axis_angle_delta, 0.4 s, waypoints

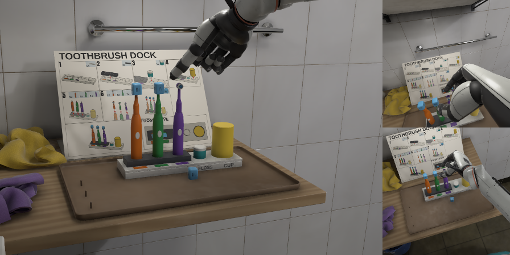R 647 71 1051, 46 48 -75, 73 -68 0, 22, tips 21 36 177, 22 97 178, 9 61 105, -14 57 93, -30 55 85. Camera -197 671 1190, 77 -58 -26, -60 -80 3

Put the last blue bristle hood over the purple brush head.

position: -2.1 -0.9 -0.2; rotation: 0.02 -0.02 -1.00 24.9; gripper: 2.3; thumb: 0.0 0.0 0.0; index: 0.0 0.0 0.0; middle: 0.0 0.0 0.0; ring: 0.0 0.0 0.0; little: 0.0 0.0 0.0
